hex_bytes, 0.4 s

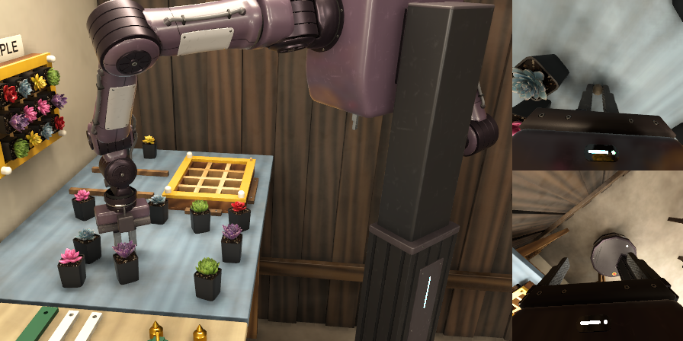R 371 438 1356, 0 100 0, 84 0 -55, 110. L -283 596 897, 0 100 0, 91 0 42, 17. Base. Camera 1411, 1 40 92, 100 -2 0

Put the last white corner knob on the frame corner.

80080080080080080000081280B78E800800800FFF800800800
